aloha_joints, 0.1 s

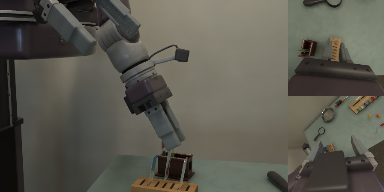R joints 54 -4 35 140 -50 -41 28, 324 -364 307, 72 -13 -69, -39 -89 -24, 94. L joints -59 55 27 67 115 -26 109, 406 -224 116, 49 -6 -87, -16 -99 -2, 25. Torso joints 864. Camera 470 -860 292, -19 97 -15, 98 19 0
[-1.036, 0.961, 0.472, 1.168, 2.007, -0.445, 1.901, 0.27, 0.945, -0.061, 0.605, 2.448, -0.874, -0.715, 0.492, 1.00, 0.864]

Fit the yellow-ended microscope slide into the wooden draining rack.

[-1.035, 0.967, 0.482, 1.159, 1.991, -0.440, 1.916, 0.22, 0.946, -0.060, 0.605, 2.447, -0.875, -0.715, 0.492, 1.00, 0.864]
